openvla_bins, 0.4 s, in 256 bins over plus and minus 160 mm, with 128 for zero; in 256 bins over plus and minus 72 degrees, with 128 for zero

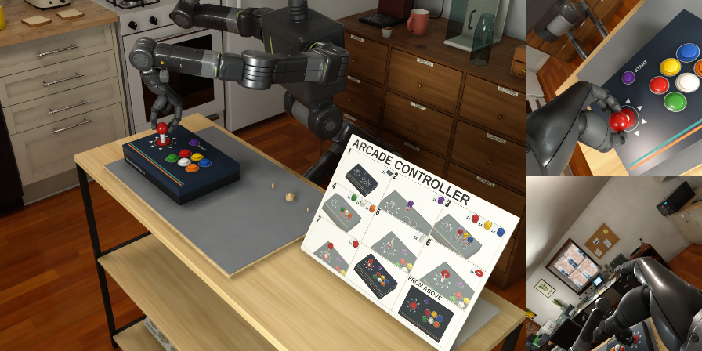R -247 -626 1804, 14 56 -82, -98 -6 -20, 96, tips 15 -12 123, 21 106 124, 4 106 125, -13 107 122, -28 104 102. L -290 -142 1691, -31 89 32, -77 -3 -64, 31, tips 15 -21 125, 24 -68 126, 6 -66 125, -10 -43 56, -22 -42 50. Camera 909, 0 -84 -54

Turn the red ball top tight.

128 128 128 128 128 128 255 128 128 128 128 128 128 128 128 128 128 128 128 128 128 128 126 128 128 128 53 80 104 127 129 128 128 124 128 128 124 128 128 129 132 128 129 133
